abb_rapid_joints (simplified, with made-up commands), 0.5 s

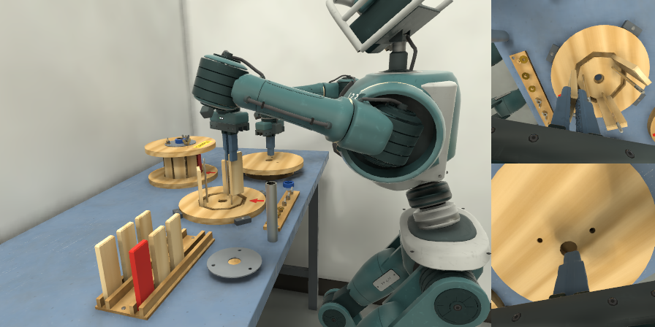R joints 98 72 -99 103 -88 88 -121, 433 -383 79, 0 0 -100, -47 -88 0, 0. L joints 111 18 -98 93 -70 88 -46, 434 21 172, -1 0 -100, 87 -50 -1, 9. Torso joints 327. Base. Camera 81 905 424, 32 -91 -28, -95 -32 -5
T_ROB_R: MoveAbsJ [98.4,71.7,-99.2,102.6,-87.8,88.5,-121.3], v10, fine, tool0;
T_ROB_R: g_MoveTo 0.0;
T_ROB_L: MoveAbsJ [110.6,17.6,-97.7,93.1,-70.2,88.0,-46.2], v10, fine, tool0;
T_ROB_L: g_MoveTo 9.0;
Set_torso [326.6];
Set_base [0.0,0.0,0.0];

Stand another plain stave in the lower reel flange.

T_ROB_R: MoveAbsJ [98.5,71.7,-99.2,102.6,-87.8,88.5,-121.4], v10, fine, tool0;
T_ROB_L: MoveAbsJ [107.4,17.4,-99.6,94.5,-73.5,84.6,-45.2], v80, fine, tool0;
T_ROB_L: g_MoveTo 0.0;
Set_base [0.0,0.1,0.0];
